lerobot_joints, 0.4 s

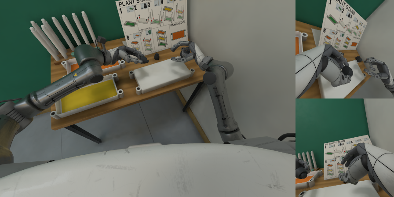R joints 3 20 -3 126 48 -44 29, 598 -186 146, 37 79 -49, 88 -12 46, 28, tips 15 28 134, 26 72 135, 7 73 136, -11 43 71. L joints 35 43 -49 122 47 -40 102, 572 -15 155, -20 -92 -34, -95 9 30, 27, tips 15 -26 134, 25 -69 135, 7 -70 135, -11 -46 60. Torso joints 529. Base. Head -6 61. Camera 119 -6 589, 48 -5 -88, -10 -100 0
{"right_j1.pos": 2.9, "right_j2.pos": 20.4, "right_j3.pos": -3.2, "right_j4.pos": 126.1, "right_j5.pos": 48.3, "right_j6.pos": -43.9, "right_j7.pos": 29.2, "right_grip.pos": 27, "right_thumb_x.pos": 14.9, "right_thumb_y.pos": 28.5, "right_thumb_z.pos": 134.2, "right_index_x.pos": 25.7, "right_index_y.pos": 72.3, "right_index_z.pos": 135.4, "right_middle_x.pos": 6.6, "right_middle_y.pos": 72.7, "right_middle_z.pos": 135.6, "right_ring_x.pos": -10.6, "right_ring_y.pos": 43.2, "right_ring_z.pos": 70.9, "left_j1.pos": 35.1, "left_j2.pos": 42.8, "left_j3.pos": -48.8, "left_j4.pos": 121.7, "left_j5.pos": 46.7, "left_j6.pos": -40.2, "left_j7.pos": 102.5, "left_grip.pos": 26, "left_thumb_x.pos": 14.6, "left_thumb_y.pos": -26.4, "left_thumb_z.pos": 134.0, "left_index_x.pos": 25.3, "left_index_y.pos": -69.0, "left_index_z.pos": 135.1, "left_middle_x.pos": 7.1, "left_middle_y.pos": -69.7, "left_middle_z.pos": 134.7, "left_ring_x.pos": -10.9, "left_ring_y.pos": -46.1, "left_ring_z.pos": 60.5, "t1.pos": 528.6, "forward.pos": 0.0, "left.pos": 0.0, "turn_left.pos": 0.0, "pan.pos": -5.7, "tilt.pos": 61.3}

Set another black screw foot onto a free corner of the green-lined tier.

{"right_j1.pos": 11.1, "right_j2.pos": 23.1, "right_j3.pos": -4.8, "right_j4.pos": 122.8, "right_j5.pos": 33.6, "right_j6.pos": -59.7, "right_j7.pos": 36.0, "right_grip.pos": 27, "right_thumb_x.pos": 15.0, "right_thumb_y.pos": 28.3, "right_thumb_z.pos": 134.2, "right_index_x.pos": 25.7, "right_index_y.pos": 72.4, "right_index_z.pos": 135.4, "right_middle_x.pos": 6.6, "right_middle_y.pos": 72.6, "right_middle_z.pos": 135.6, "right_ring_x.pos": -10.6, "right_ring_y.pos": 43.2, "right_ring_z.pos": 71.4, "left_j1.pos": 43.1, "left_j2.pos": 45.4, "left_j3.pos": -53.6, "left_j4.pos": 124.4, "left_j5.pos": 42.3, "left_j6.pos": -56.5, "left_j7.pos": 106.1, "left_grip.pos": 11, "left_thumb_x.pos": 14.6, "left_thumb_y.pos": -43.9, "left_thumb_z.pos": 129.4, "left_index_x.pos": 24.1, "left_index_y.pos": -59.7, "left_index_z.pos": 132.8, "left_middle_x.pos": 6.8, "left_middle_y.pos": -60.7, "left_middle_z.pos": 131.8, "left_ring_x.pos": -10.9, "left_ring_y.pos": -45.5, "left_ring_z.pos": 60.9, "t1.pos": 528.9, "forward.pos": 0.0, "left.pos": 0.0, "turn_left.pos": 0.0, "pan.pos": -5.7, "tilt.pos": 61.3}
